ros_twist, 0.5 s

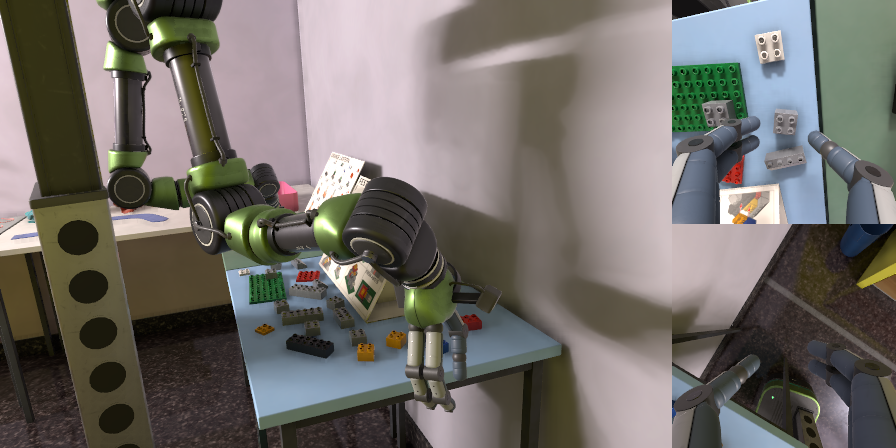R 249 -653 142, 7 -19 -98, -90 -43 1, 52, tips 0 -35 145, 12 34 146, -12 34 146. L 383 243 61, -1 -2 -100, 47 88 -2, 52, tips 0 35 145, 12 -34 146, -12 -34 146. Base. Camera -111 -1032 492, 47 84 -26, 86 -50 -6

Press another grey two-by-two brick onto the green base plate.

right_twist: {linear: {x: 0.000, y: 0.000, z: 0.000}, angular: {x: 0.00, y: 0.00, z: 0.00}}
right_gripper: {position: 0.052}
right_thumb: {thumb_x: 0.000, thumb_y: 0.000, thumb_z: 0.000}
right_index: {index_x: 0.000, index_y: 0.000, index_z: 0.000}
right_middle: {middle_x: 0.000, middle_y: 0.000, middle_z: 0.000}
left_twist: {linear: {x: 0.003, y: 0.002, z: -0.033}, angular: {x: 0.00, y: -0.01, z: -0.01}}
left_gripper: {position: 0.043}
left_thumb: {thumb_x: 0.000, thumb_y: -0.011, thumb_z: 0.000}
left_index: {index_x: 0.000, index_y: 0.010, index_z: 0.000}
left_middle: {middle_x: 0.000, middle_y: 0.010, middle_z: 0.000}
cmd_vel: {linear: {x: 0.000, y: 0.000}, angular: {z: 0.000}}
